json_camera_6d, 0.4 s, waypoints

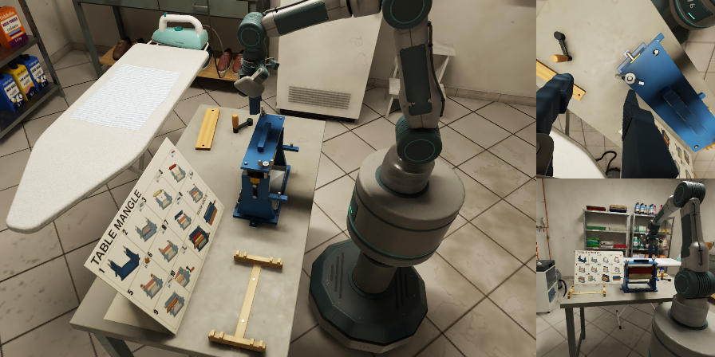R -43 -214 1153, -2 70 71, 31 68 -67, 75. Base. Camera 919, 2 -71 -71
{"arm": {"position": [-0.043, -0.214, 1.153], "rotation": [0.951, -0.209, 0.230, 0.310, 0.679, -0.666], "gripper": 0.075}, "base": [0.000, 0.000, 0.000]}

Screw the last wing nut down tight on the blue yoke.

{"arm": {"position": [-0.017, -0.241, 1.181], "rotation": [0.942, -0.223, 0.250, 0.334, 0.675, -0.657], "gripper": 0.075}, "base": [0.000, 0.000, 0.000]}
